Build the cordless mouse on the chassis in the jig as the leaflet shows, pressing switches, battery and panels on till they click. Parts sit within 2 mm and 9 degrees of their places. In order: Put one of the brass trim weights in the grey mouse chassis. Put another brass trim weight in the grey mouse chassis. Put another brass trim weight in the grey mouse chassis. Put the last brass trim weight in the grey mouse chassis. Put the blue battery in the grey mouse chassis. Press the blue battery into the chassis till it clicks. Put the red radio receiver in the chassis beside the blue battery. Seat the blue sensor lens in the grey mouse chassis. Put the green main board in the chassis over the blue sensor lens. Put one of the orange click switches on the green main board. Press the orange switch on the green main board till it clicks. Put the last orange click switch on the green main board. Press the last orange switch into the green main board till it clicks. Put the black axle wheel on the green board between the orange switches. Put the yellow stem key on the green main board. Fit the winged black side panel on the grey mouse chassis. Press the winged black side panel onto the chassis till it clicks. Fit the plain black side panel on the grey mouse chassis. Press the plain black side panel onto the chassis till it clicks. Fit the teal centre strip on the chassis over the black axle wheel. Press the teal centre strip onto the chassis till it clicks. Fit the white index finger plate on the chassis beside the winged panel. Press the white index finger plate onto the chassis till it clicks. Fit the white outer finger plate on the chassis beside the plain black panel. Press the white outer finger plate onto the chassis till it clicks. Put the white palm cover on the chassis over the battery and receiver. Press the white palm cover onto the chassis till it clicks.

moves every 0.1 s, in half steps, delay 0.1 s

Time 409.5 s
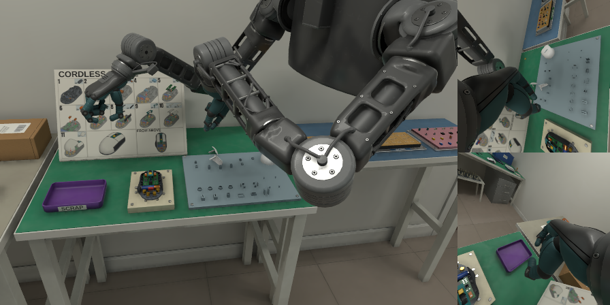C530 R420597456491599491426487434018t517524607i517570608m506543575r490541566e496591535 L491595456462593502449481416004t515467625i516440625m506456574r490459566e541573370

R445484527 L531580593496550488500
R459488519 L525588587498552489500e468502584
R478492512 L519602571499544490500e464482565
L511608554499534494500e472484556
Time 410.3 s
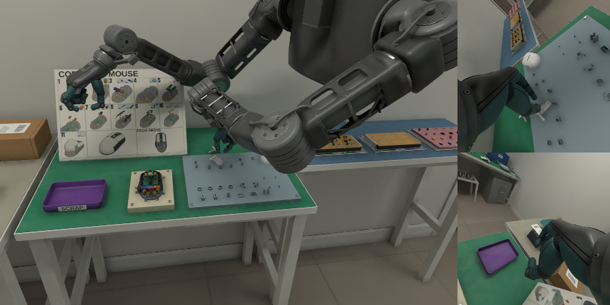C530 R406593463489599490425486435018t517524607i517570608m506543575r490541566e491587535 L500632487479597515411487456004t515467625i516440625m506456574r490459566e531574396

hold
hold
hold
L502508494501500498500
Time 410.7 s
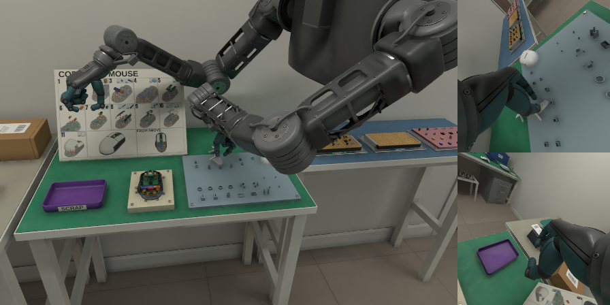C530 R406593463489599490425486435018t517524607i517570608m506543575r490541566e491587535 L500634487479596515411487456004t515467625i516440625m506456574r490459566e531574397

L503518488503500499500
L500528488
L500528493
L498518499
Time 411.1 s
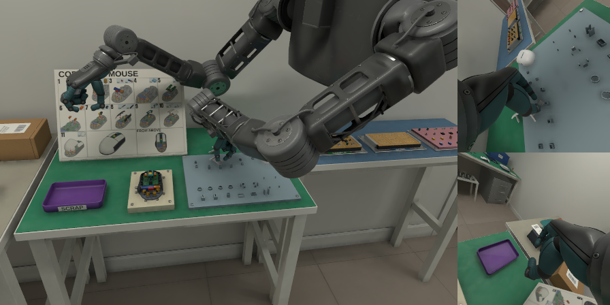C530 R406593462489599490425486435018t517524607i517570608m506543575r490541566e491587535 L500638485479596516411488456004t515467625i516440625m506456574r490459566e532576395

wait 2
L500500500
hold
Lt500494500i500505500
hold
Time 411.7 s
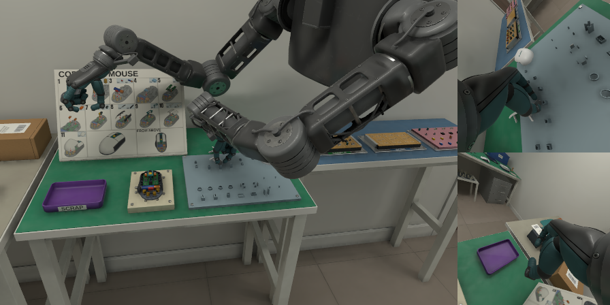C530 R406593463489599490425486435018t517524607i517570608m506543575r490541566e491587535 L500639485479596516411488456004t515467625i516440625m506456574r490459566e533576396

Lt500494500i500505500
Lt500494500i501505500
Lt500495500i501505500
Lt500496499i501504499
